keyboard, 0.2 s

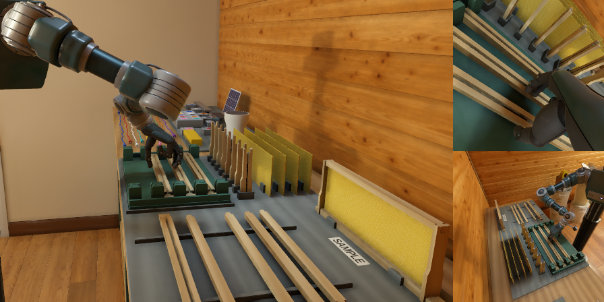R -195 394 1318, -3 100 -6, 97 4 25, 61, tips 15 13 124, 24 89 125, 7 90 124, -10 40 64, -21 39 58. Base. Camera 1323, 1 25 97, 100 -3 0

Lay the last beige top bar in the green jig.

> d17 r11 s31 x7 index 0 -1 1 middle 0 -9 1
